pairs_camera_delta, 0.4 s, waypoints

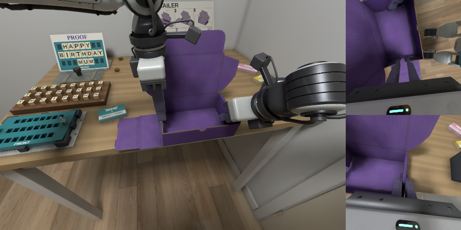R 171 7 447, -10 16 98, 99 -11 12, 9. L -32 -7 396, 7 71 70, 8 69 -72, 23. Base. Head 4 44. Camera 341, 0 -72 -70

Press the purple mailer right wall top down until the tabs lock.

R: position x=+0 y=+1 z=+1 rotation rx=+0.0 ry=+0.2 rz=+0.1 grip=-3 | L: position x=+13 y=-3 z=-33 rotation rx=+0.9 ry=+14.5 rz=+17.8 grip=-23 | head pan=+0.1 tilt=+0.0
